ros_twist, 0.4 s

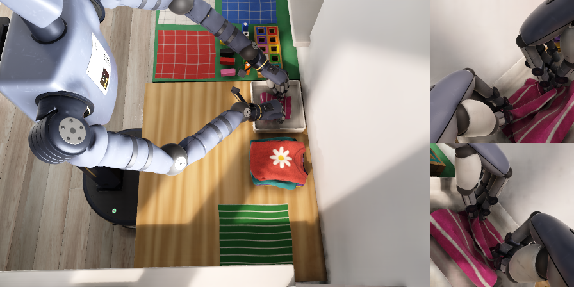R 662 61 788, 33 5 -94, 88 36 32, 0, tips 13 43 124, 22 52 126, 5 47 123, -13 47 122, -28 49 109. L 689 144 789, 27 -34 -90, -80 44 -40, 0, tips 18 -46 124, 22 -58 128, 5 -41 123, -12 -47 122, -28 -49 109. Base. Camera 403 -534 1985, 2 37 -93, 100 -3 1

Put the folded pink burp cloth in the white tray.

right_twist: {linear: {x: 0.019, y: 0.001, z: 0.002}, angular: {x: 0.00, y: 0.00, z: 0.06}}
right_gripper: {position: 0.000}
right_thumb: {thumb_x: 0.000, thumb_y: 0.000, thumb_z: 0.000}
right_index: {index_x: 0.000, index_y: 0.000, index_z: 0.000}
right_middle: {middle_x: 0.000, middle_y: 0.000, middle_z: 0.000}
right_ring: {ring_x: 0.000, ring_y: 0.000, ring_z: 0.000}
right_little: {little_x: 0.000, little_y: 0.000, little_z: 0.000}
left_twist: {linear: {x: 0.011, y: -0.001, z: -0.001}, angular: {x: 0.00, y: 0.00, z: 0.06}}
left_gripper: {position: 0.000}
left_thumb: {thumb_x: 0.000, thumb_y: 0.000, thumb_z: 0.000}
left_index: {index_x: 0.000, index_y: 0.000, index_z: 0.000}
left_middle: {middle_x: 0.000, middle_y: 0.000, middle_z: 0.000}
left_ring: {ring_x: 0.000, ring_y: 0.000, ring_z: 0.000}
left_little: {little_x: 0.000, little_y: 0.000, little_z: 0.000}
cmd_vel: {linear: {x: 0.000, y: 0.000}, angular: {z: 0.000}}
